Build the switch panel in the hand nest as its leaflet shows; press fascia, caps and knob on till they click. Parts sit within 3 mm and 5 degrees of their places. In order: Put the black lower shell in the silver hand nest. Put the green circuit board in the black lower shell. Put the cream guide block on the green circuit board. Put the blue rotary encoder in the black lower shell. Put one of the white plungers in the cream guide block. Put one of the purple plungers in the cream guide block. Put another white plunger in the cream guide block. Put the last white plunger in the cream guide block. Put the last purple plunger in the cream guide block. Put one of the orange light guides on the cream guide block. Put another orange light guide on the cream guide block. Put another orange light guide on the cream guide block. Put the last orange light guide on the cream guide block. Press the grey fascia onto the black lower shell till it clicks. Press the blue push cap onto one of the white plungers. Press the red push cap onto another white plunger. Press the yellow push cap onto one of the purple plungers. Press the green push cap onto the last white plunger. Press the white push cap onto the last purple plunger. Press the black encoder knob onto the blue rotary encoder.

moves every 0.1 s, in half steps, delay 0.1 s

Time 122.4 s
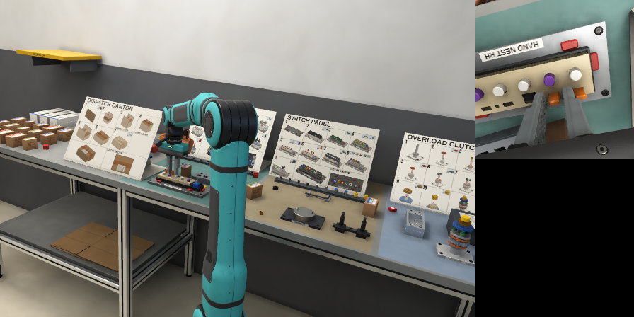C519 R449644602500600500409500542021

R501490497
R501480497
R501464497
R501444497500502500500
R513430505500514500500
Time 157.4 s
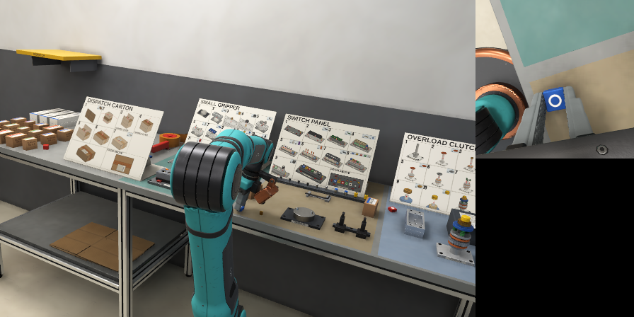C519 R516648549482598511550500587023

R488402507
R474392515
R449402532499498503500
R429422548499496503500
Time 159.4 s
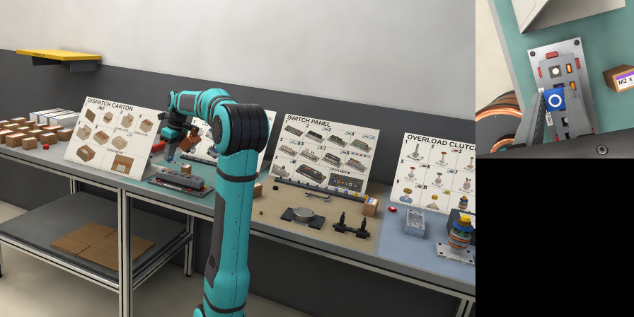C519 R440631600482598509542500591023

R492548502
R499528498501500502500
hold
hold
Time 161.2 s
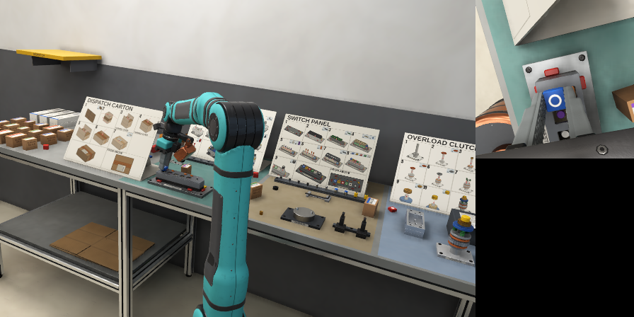C519 R439638600481598509542500591023

R499514498
R499512498
R499512498
R499514498
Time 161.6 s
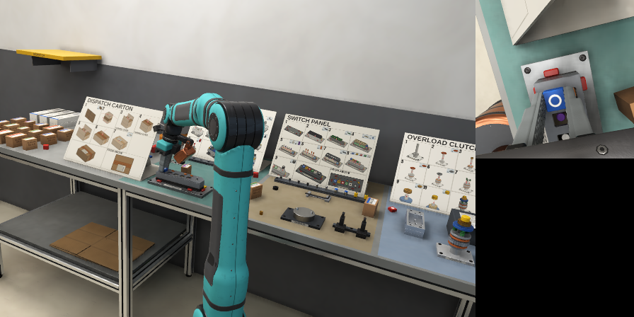C519 R439640600481598509542500591023

R499514498
R499512498
R499506498
R501500497
R501496497
R501490497
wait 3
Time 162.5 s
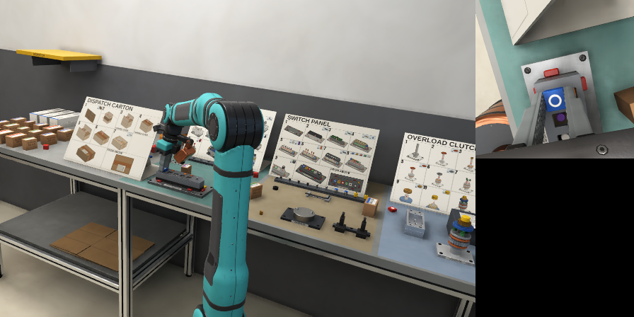C519 R439639600481598509542500591023

hold
R501498497
R501500497500500500510
hold
hold
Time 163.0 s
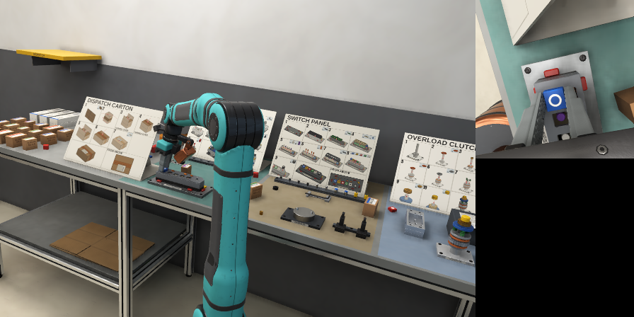C519 R439640600480598509542500591033

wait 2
R501488497
R504474498
R518452496499504498500
R540440492498510496500
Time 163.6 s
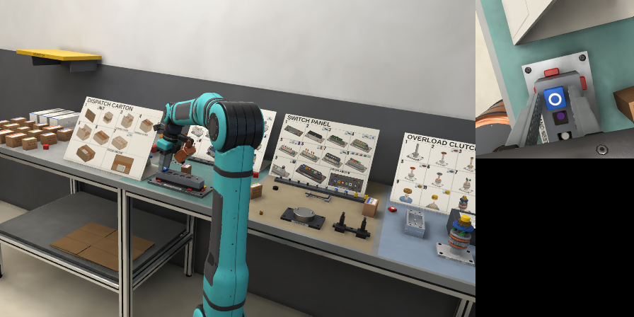C519 R440636600481598509542500591033

R576442488498514496500
R608452485498518496505
R629466484498518496500
R636476482497518495500
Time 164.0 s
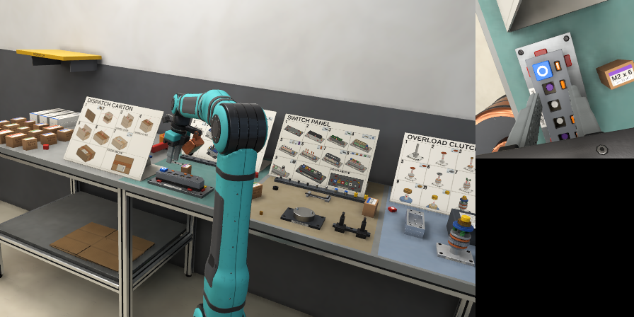C519 R454628599483598509550500587038

R640486482497518495500
R641490480498516494500
R641492480499516496500
R639492482499514496500
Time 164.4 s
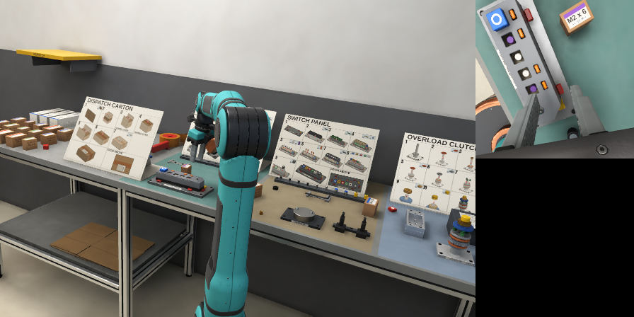C519 R478626596486599509559500581038

R641494483498514497500
R641498482496514495500
R641498481496512495500
R641498481498512494500
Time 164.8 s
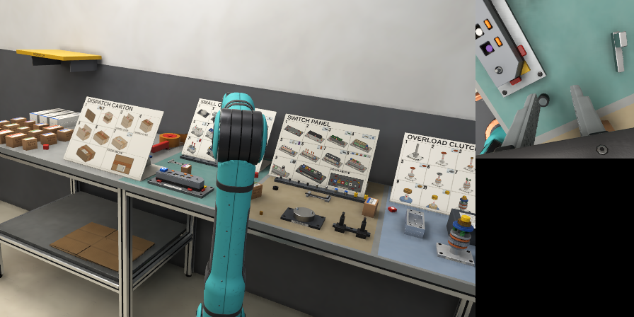C519 R506625593489599509566501575038

R640496481499512496500
R640496482499512496500
R641498483499512496500
R640500483499510496500
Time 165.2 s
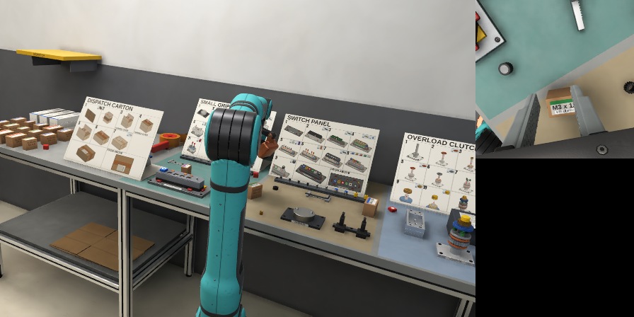C519 R527624590490599509570500571038

R641500483497510497500
R640500482497510497500
R641500481496512496500
R641498482497512494500
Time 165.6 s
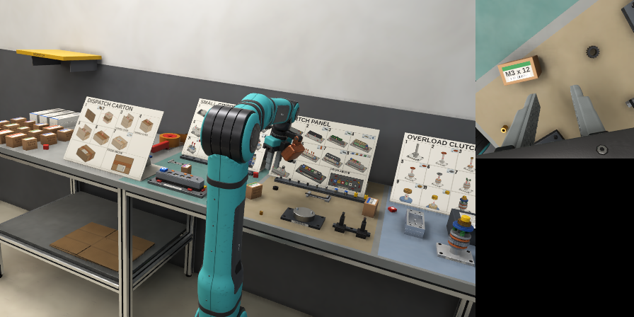C519 R555625587492599508575501566038

R641498482498512496500
R640500482498510496500
R640500483498510496500
R640502483498510496500
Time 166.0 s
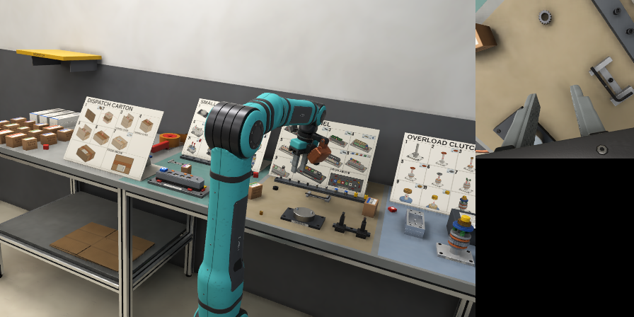C519 R577624584494600507579501561038

R639500483497512498500
R639502483497512498500
R639502484495512497500
R639502484496512495500
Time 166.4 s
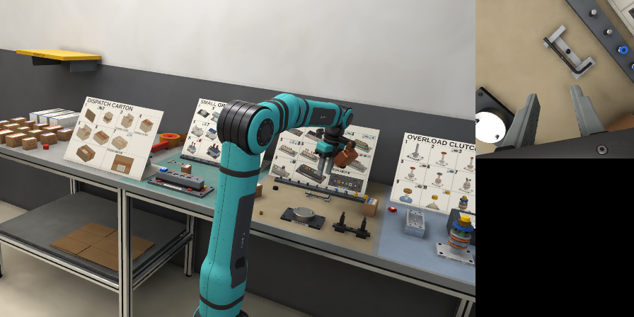C519 R601625581495600506583501556038

R640502484496514495500
R641504483498514496500
R640506484498516496500
R639510483498516496500
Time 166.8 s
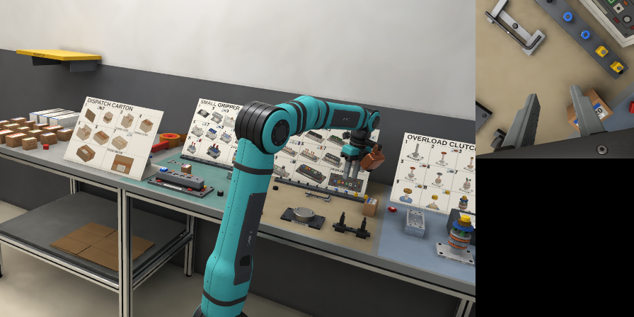C519 R629625578497600505588501548038

R637512483495518497500
R636518484495518497500
R629528484495518497500
R617540488495518496500
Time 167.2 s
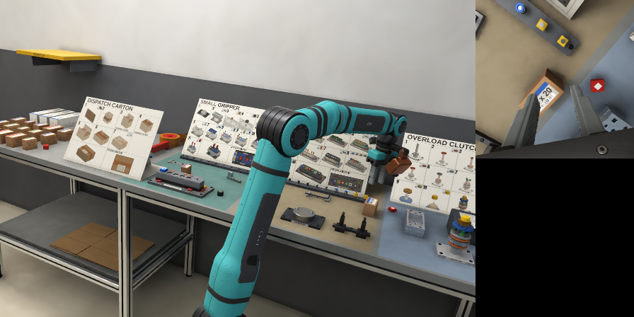C519 R651628576498600502592501539038

R584552489497516497500
R551556496497512497500
R520544496
R504526499
